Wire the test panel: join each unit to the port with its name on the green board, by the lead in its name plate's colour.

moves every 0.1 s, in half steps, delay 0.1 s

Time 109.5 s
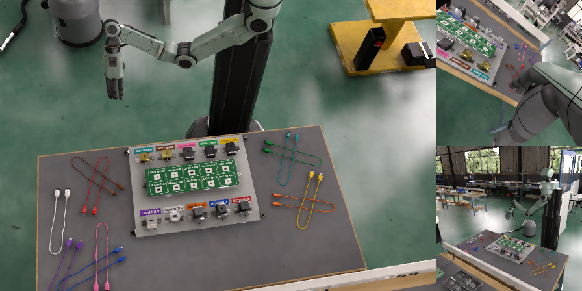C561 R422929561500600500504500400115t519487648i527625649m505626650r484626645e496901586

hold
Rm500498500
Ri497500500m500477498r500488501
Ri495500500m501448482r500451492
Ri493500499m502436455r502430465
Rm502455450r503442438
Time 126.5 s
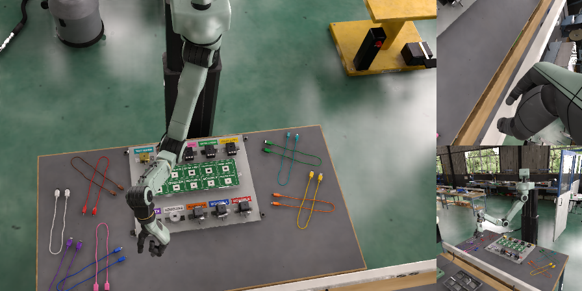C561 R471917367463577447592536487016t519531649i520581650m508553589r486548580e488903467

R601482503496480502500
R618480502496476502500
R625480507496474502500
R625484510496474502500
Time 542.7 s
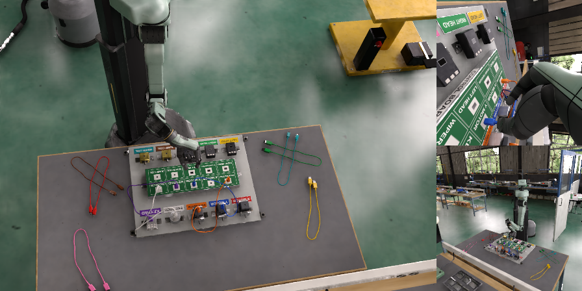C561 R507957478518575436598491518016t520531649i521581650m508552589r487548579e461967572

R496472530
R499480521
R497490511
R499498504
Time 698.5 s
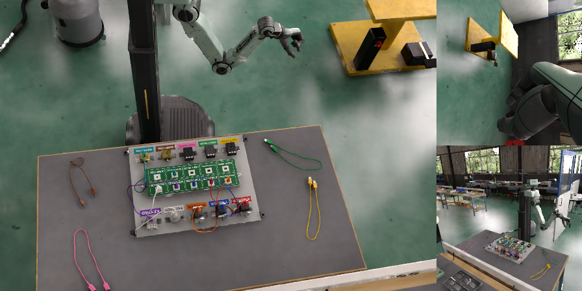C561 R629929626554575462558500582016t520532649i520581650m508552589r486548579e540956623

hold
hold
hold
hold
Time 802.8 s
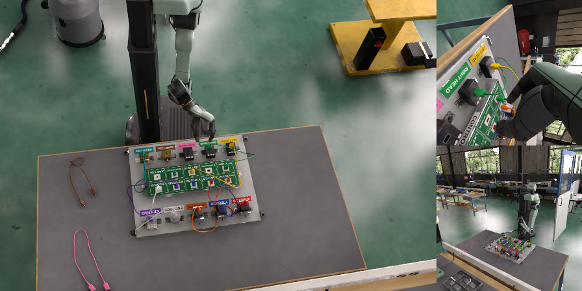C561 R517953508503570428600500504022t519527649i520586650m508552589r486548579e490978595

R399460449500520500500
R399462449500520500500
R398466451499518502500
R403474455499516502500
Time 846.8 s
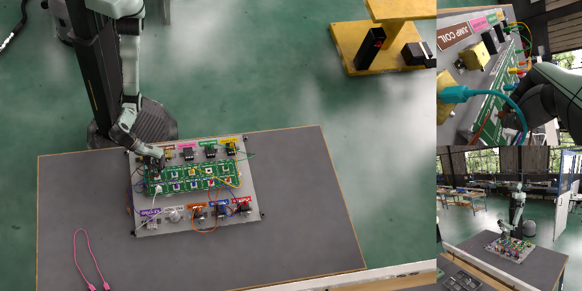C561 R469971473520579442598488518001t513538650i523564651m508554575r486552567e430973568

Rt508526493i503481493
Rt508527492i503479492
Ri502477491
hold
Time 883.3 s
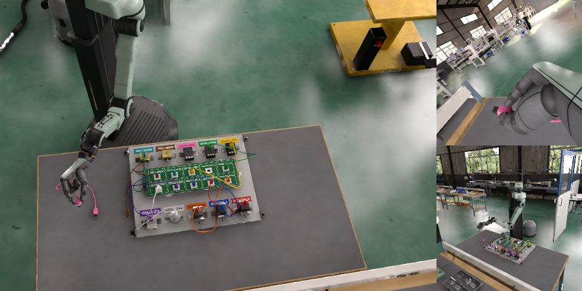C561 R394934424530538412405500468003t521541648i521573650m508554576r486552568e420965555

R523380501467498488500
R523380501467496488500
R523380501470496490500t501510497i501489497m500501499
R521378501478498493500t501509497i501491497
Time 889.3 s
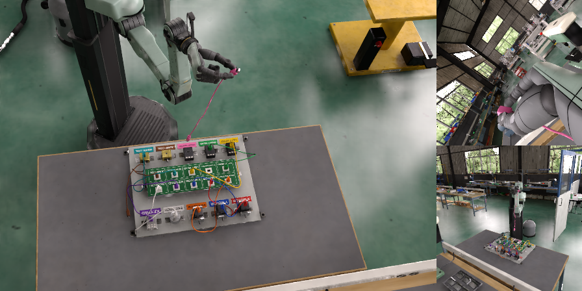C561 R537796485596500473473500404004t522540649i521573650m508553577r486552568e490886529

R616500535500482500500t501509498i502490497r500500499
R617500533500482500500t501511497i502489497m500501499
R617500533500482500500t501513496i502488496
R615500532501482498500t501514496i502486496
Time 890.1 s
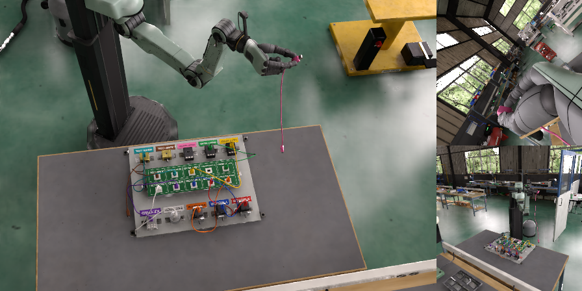C561 R589797501600501501501500400003t521540649i521572650m508554576r486552568e511882548

R583528518501482498500
R576546516500482500500
R568560516500484500500
R559568512501484498500
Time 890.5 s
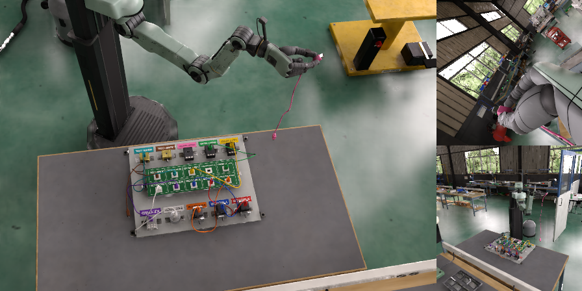C561 R608803507599501515515500401003t521540649i521572650m508554576r486552568e514882552

R551572509501482498500
R542572506500482500500
R533572505500482500500
R525572502500482500500
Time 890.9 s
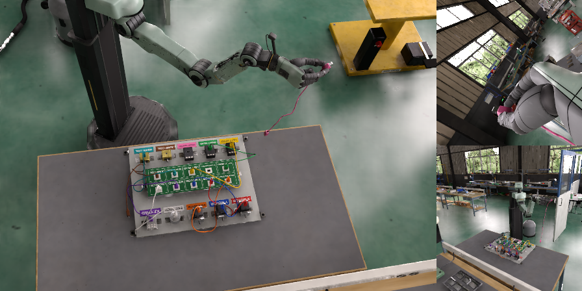C561 R621818510596501528528501404003t521540649i521572650m508554576r486552568e514891553

R519564500498484499500t501511497i501489497
R509538501500490500500t502512496i502488496
Rt501507498i501492498
R497498501t501509498i501490497
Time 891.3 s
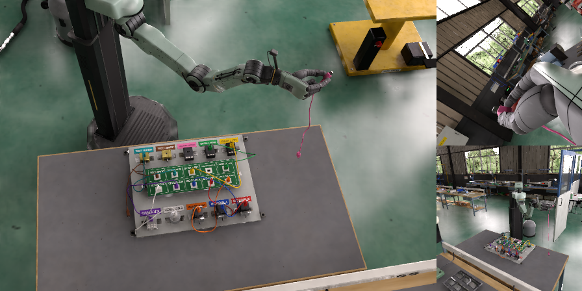C561 R625832511592500538538501408004t522540649i521572650m508554576r486552568e512898552

Rt501507498i501493498
hold
R501512498500496500500m500500501
R503536499500488500500r500500501
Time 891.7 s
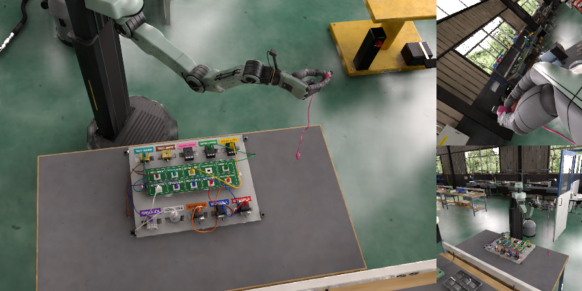C561 R625832511592501539539501408004t522540649i521572650m508554576r486552568e512898552

R504548498500484500500
R503546495501484498500
R501538498500488500500
R500532500500492500500
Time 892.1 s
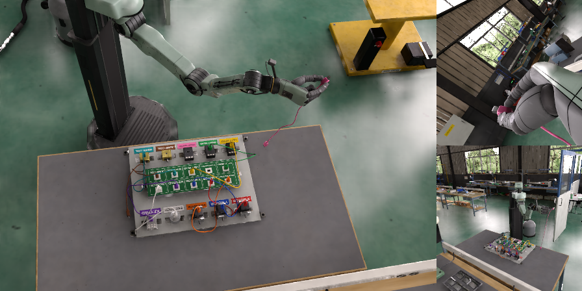C561 R625841511588500548548501412004t522540649i521572650m508554577r486552568e510902550

R497532501497496501500
R496536499495498504500
R494540498489498510500
R490550501478498519500
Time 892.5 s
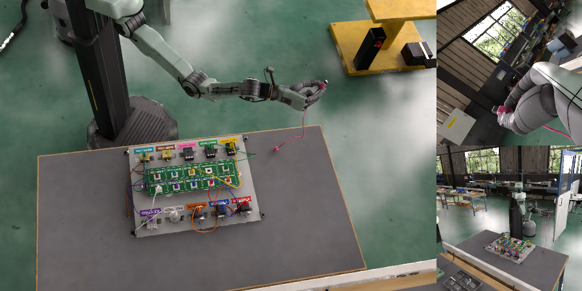C561 R625848511586502551551500414004t522540649i521572650m508554577r486552568e508906550

R484554502467496529500
R479554503461496534500t500508498i501492497
R475552503459496538500t500509498i501490497r500500499
R470552502456496538500t501511497i502489497
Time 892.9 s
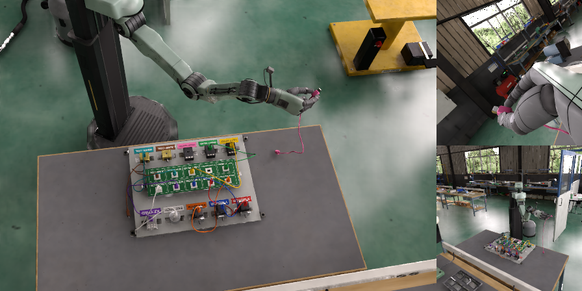C561 R621861511582530549554491416004t522540649i521572650m508554577r486552568e507908549

R465550503455496540500t501513496i502487496m500500499
R462550504457496541500t501514496i502486496
R462546504458494539500t501515495i502484494
R459546504456494538500
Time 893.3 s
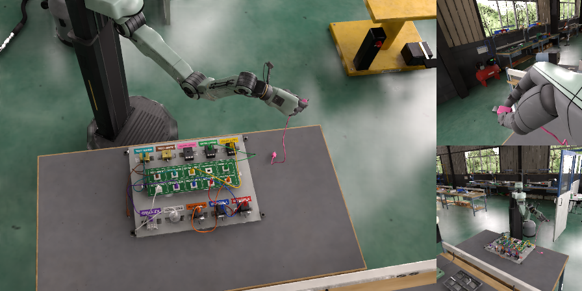C561 R613875511566567535561480423003t522540649i521572650m508554576r486552568e508907550

R457546503456496538500
R458546506458496539500i502485495
R458546509457496541500
R457548508455496540500
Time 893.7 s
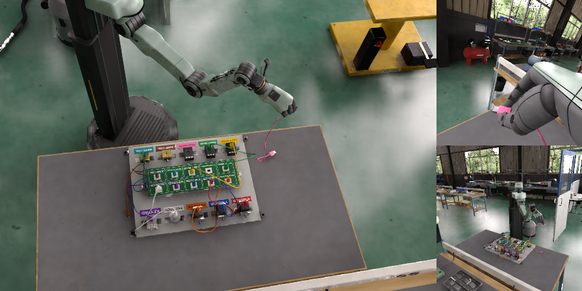C561 R602886511542590510570475433003t522540649i521571650m508554576r486552568e510910554

R457550508458494539500
R455552507458496539500
R456550505455496540500
R457552508455496540500
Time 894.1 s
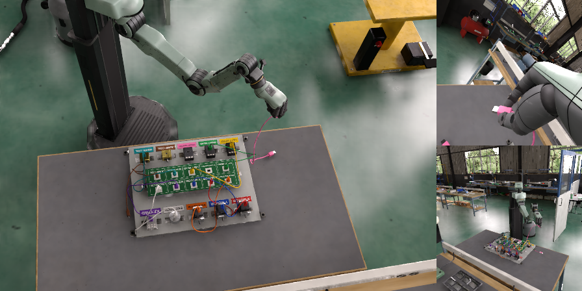C561 R591898511514597479579476443003t522540649i521572650m508554576r486552568e512918562

R455554507457496541500
R455556507457496541500
R453558506455496540500
R453558506455496540500
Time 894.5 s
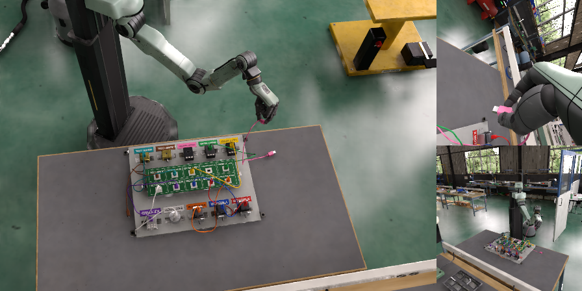C561 R581907511491587451586482452003t522540649i521572650m508554576r486552568e511931573

R453558503456496538500
R451560499460496536500
R444560490469490530500
R435556475482484520500
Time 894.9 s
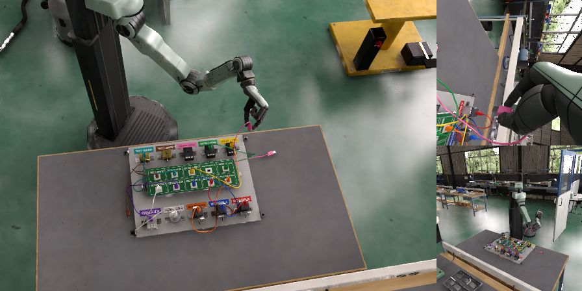C561 R567921510470557424592495460003t522540649i521572650m508554576r486552568e502949584

R426552459498478511500t501511497i502490497
R421548449511474502500t501507498i501493498
R422548444518472498500t500508498i501492498
R426548445521472497500t500510498i501490497
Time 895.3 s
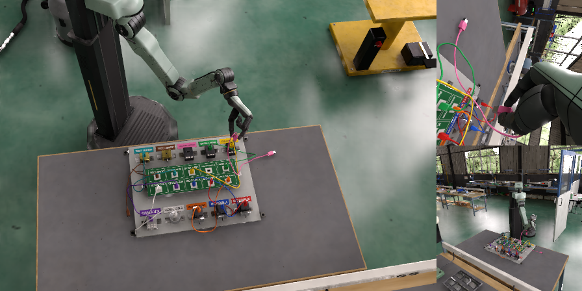C561 R552932502478551417597502476004t522540649i521572650m508554576r486552568e485962582

R429552447521472497500t501512497i502488496
R433560449521472497500t501513496i502487496
R436566451521472497500t501516495i502484495
R444576458518472498500
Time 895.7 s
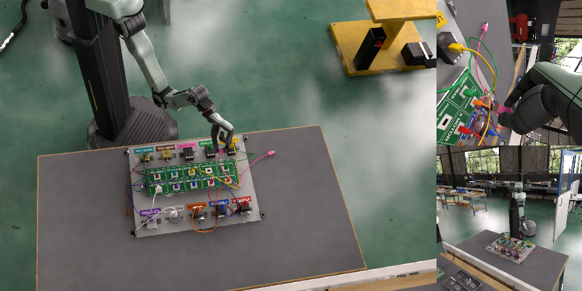C561 R537945490498564423600502499004t522540649i521572650m508554576r486552568e468968573

R455582466518474498500
R471570479514482497500t501515495
R486548489508488498500
R495526497t501513496i502486495
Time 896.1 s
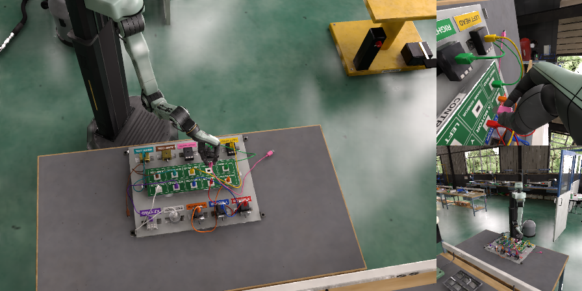C561 R528961483513573432599499517003t522541649i521572650m508554576r486552568e456970570

Rt501509498i502490497
R500500500t500506499i501493498
hold
Rt501508498m500500501
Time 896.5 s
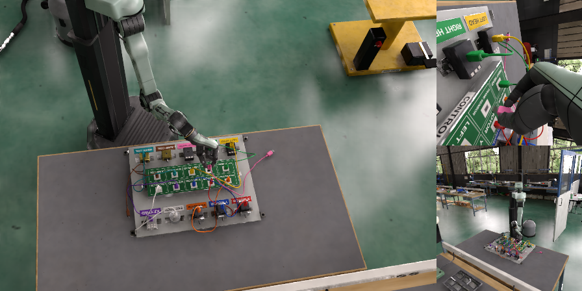C561 R527965483514574434598498520004t521540649i521572650m508554576r486552568e455971570

Rr500500501
hold
hold
hold
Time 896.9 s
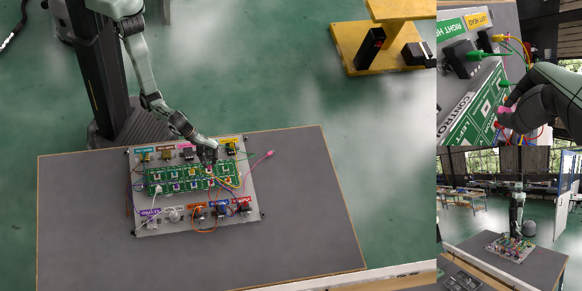C561 R527965482514574434598498520004t522540649i521572650m508554576r486552568e455971570

R502504501499500502500
R502510504498500503500
R502514504498500503500
R502514504498500503500
R502512504
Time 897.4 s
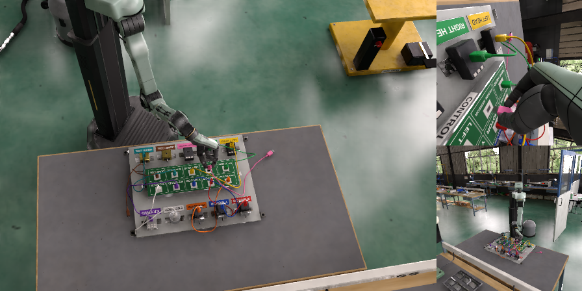C561 R527967483513573433598500520004t522540649i521572650m508554576r486552568e455971571

R501508503
R500506500
R500506500
R500506500
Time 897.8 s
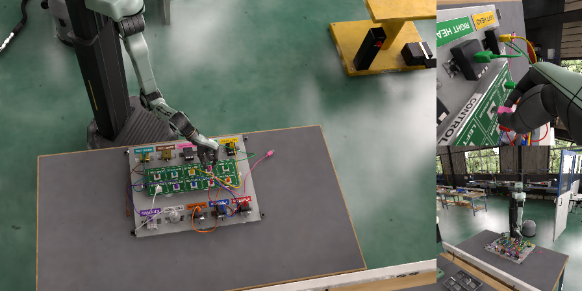C561 R527969483512573433598502520004t522540649i521572650m508554576r486552568e455972572

R500504500
hold
hold
hold
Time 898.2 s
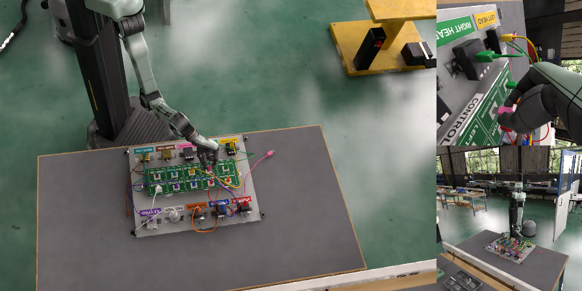C561 R527970483512573433598501520004t521540649i521572650m508554576r486552568e454972573

hold
hold
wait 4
R500504500i501492498m500500499r500500499
R498506499t501509497
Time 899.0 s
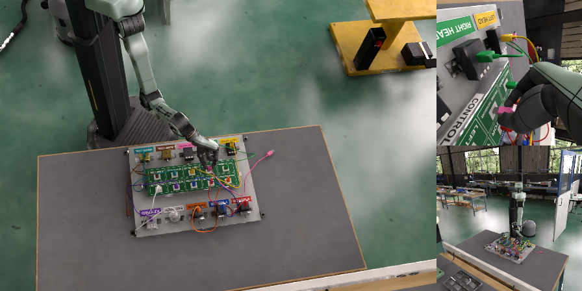C561 R527970483512573433598501520004t521540649i521572650m508554576r486552568e454972573

R498506499t501510497i501491497
R498506499502498501500t502511497i502489497
R498506499t502513497i502487496
R498506499t502514496i502485495
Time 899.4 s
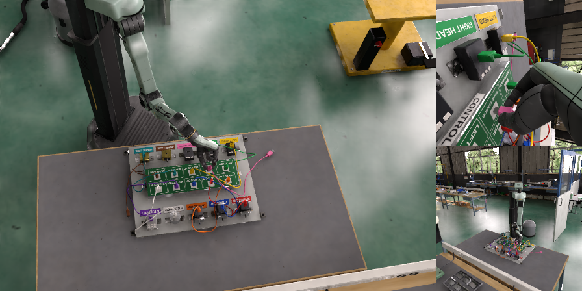C561 R527970483513573433598501520004t521540649i521572650m508554576r486552568e454972573

Rt503516495i503483494
Rt503517494i503482493
hold
R499506497500502500500i503482494
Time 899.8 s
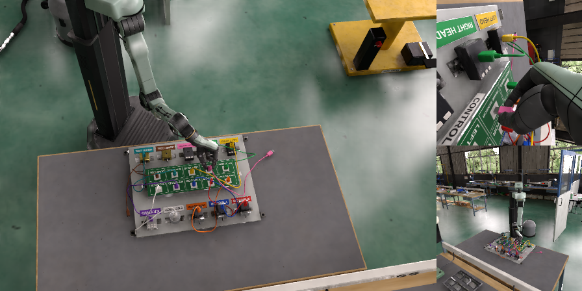C561 R527970483513573433598501521003t521541649i521572650m508554576r486552568e454972573

R499506497500504500500
R496508499
R494508501502502501500
R496508502502504501500
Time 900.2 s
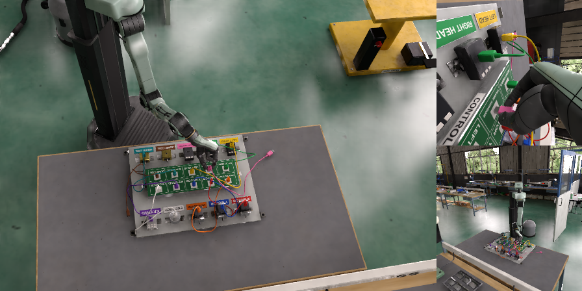C561 R527970483512573433598501519003t521541648i521573650m508554575r486552568e454973573

R499508502
R502508501502504501500
R501508498
hold
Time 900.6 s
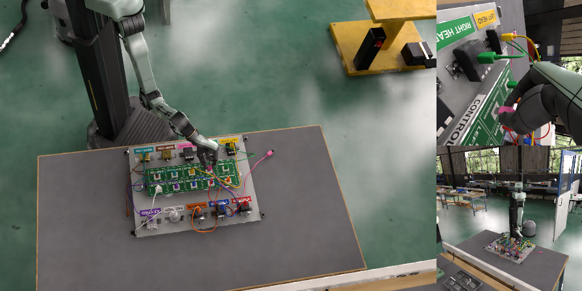C561 R527971484511573433599501516003t521541648i521573650m508554575r486552568e454973574

R497508498
hold
hold
R498508496
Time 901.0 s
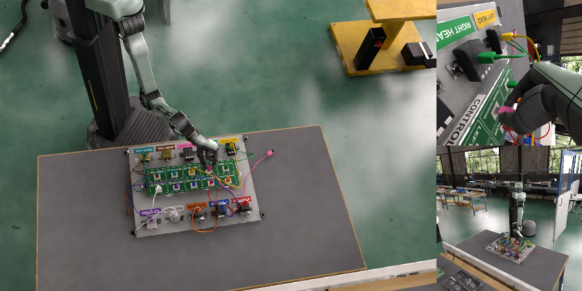C561 R527971483510573433599501516003t521541648i521573650m508554575r486552568e454973574

R496510495
R493510496499498502500
R492510497
R494512501502500501500
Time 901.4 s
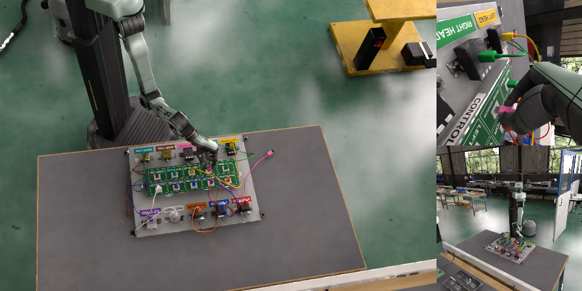C561 R527971483511572432598501517003t521542648i521573650m508554575r486552568e454973574

hold
R498512499
R501512496
R498510496
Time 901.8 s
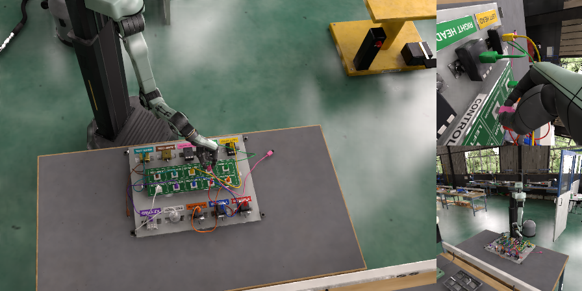C561 R527971484512573432598501517003t521542648i521573650m508554575r486552568e454973574

R495510497502498501500
hold
hold
R498514496t504520493i504477491m500500501
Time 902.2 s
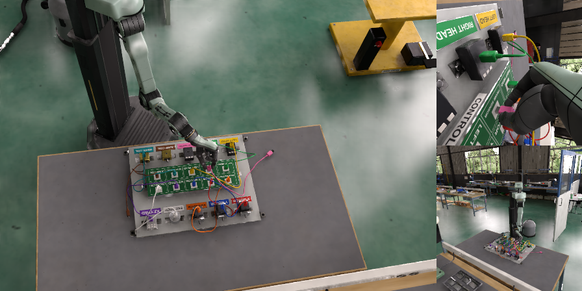C561 R527971483513573432598500519003t521542648i521573650m508554575r486552568e453973574

R496518495t505531487i506466485
R495520497t506534485i508464482
R495520497i507464482
R494522494i507463482
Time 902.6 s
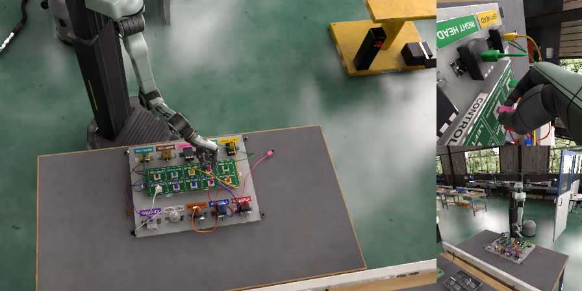C561 R527972483513572432598500519002t521542648i521572650m508554576r486552568e453973574

R494526494502502504500i507464483m500500499
hold
Rt503535484
hold
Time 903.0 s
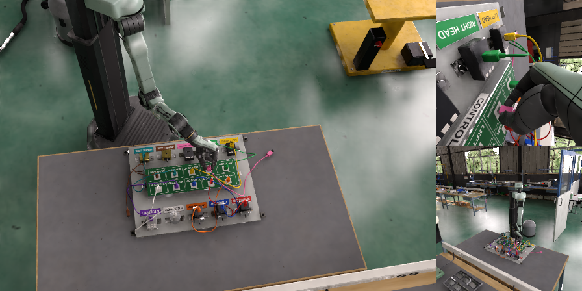C561 R527972483513572432598500518001t521543648i521573650m508554576r486552568e453973575

hold
R494512494t502518494i503480493
R494500494t501500500i500499500
R497490493504500498500t501499500i500500499
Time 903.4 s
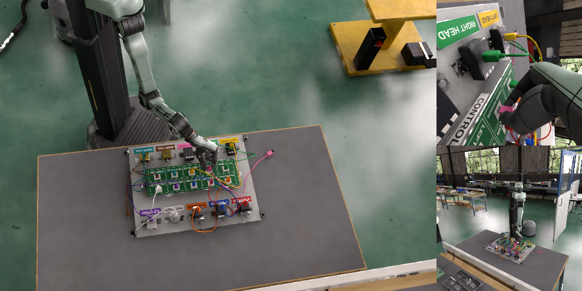C561 R526972483512573433598500518002t520543648i521574650m508554575r486552568e453973574

R501482496505500492500t500499500i500499500
R502476497508500488500t499499500i500499500
R504476498508500488500i500500499
R504486498t500496499i500503499
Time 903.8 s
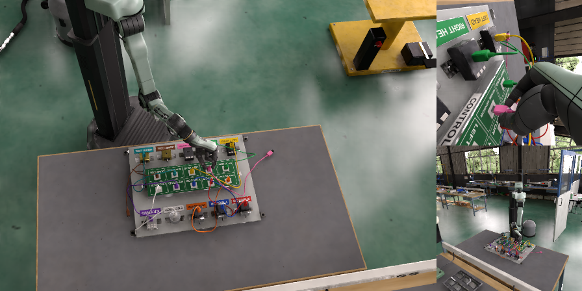C561 R527968482517575436598493518005t521540648i521575651m508554575r486552568e453972572

hold
Rt500496500i500502500m500498503r500499503
Rm500498508r500499506
Rt499498501m500499510r500499506
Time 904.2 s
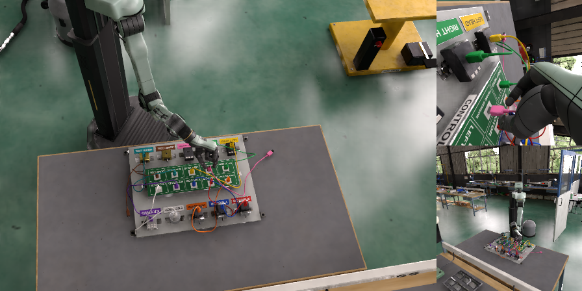C561 R527967482518575437598492518010t520536648i521578650m508553577r487551569e453972571

Rm499500508r500499507
R502502501m499500505r500499506
Rr500498505
Rm500500503
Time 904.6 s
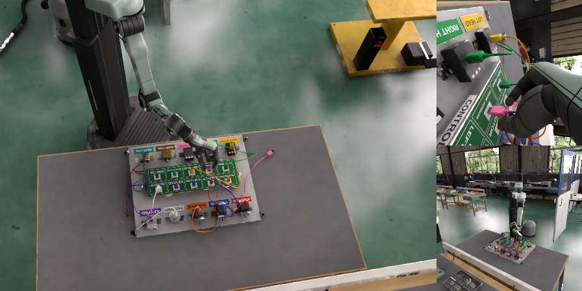C561 R527967482518575437598492518011t520534649i521578650m508552587r487549578e453972571

Rm500501502
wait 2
R497500501t500503500i500498500
R496498499t500505500i500497500
Ri500497500
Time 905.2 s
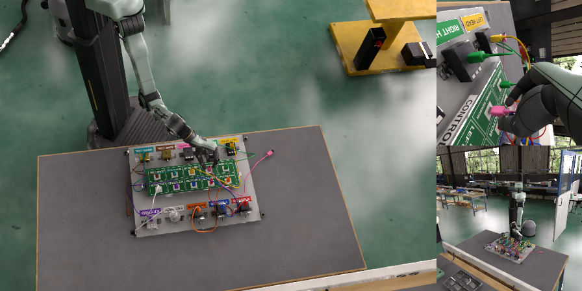C561 R527967482518575437598492518010t520536649i521577650m508553589r487548580e453972571

Rt500504500i500497500
Rt500504500i500497500
Rt500504500i500496500
Rt499504500i500496500
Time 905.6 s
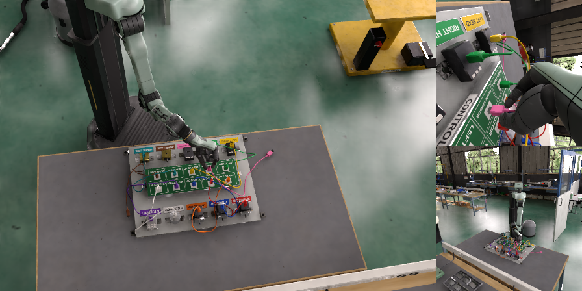C561 R527967482518575437598492518003t520541649i521574650m508553589r487548580e453972571

Rt499500500i500501500
Rt501504499i501496499m500500499r500500499
Rt501506498i501495498m500500496r500500497
Ri501494498r500500496
Rm500500496r500500496
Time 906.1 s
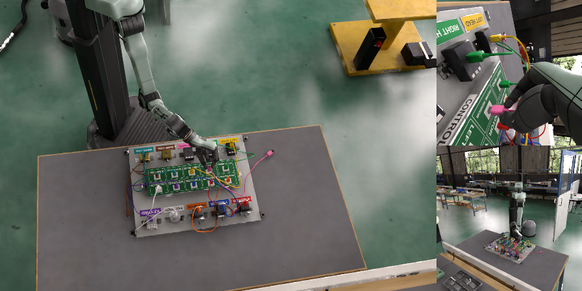C561 R527967482518575437598492518000t519543648i522571650m508553588r487548578e453972571

Rt501504499m500500496r500500497
Rr500501497
hold
hold
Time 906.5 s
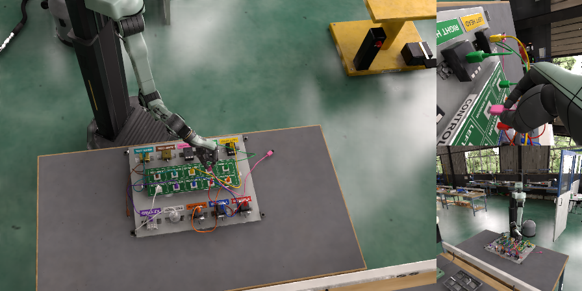C561 R527967482518575437598492518000t519545648i522570649m508553582r487549573e453972571

R500504500m500500501r500500501
R500506500m500500502r500500502
R498510499m500500503r500500503
R497512501
R497514501
R497518498
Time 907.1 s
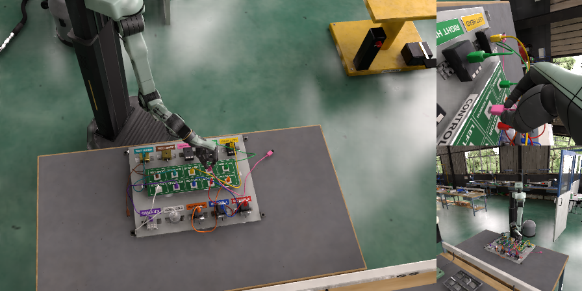C561 R527967483519575437598491518000t519546648i521571649m508553585r487549576e453972572

R498520496
R496522495
R496526495
R496528495
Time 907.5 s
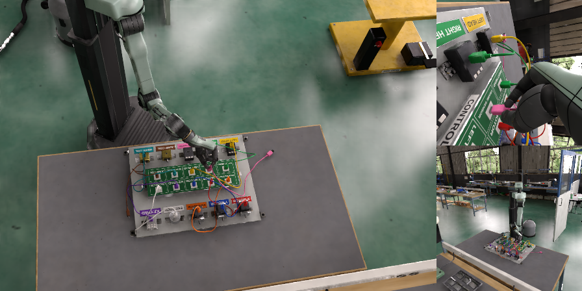C561 R527968483519575436598491518000t518547647i521572649m508553585r487549576e452972572

hold
R496526495
hold
hold
R498516496
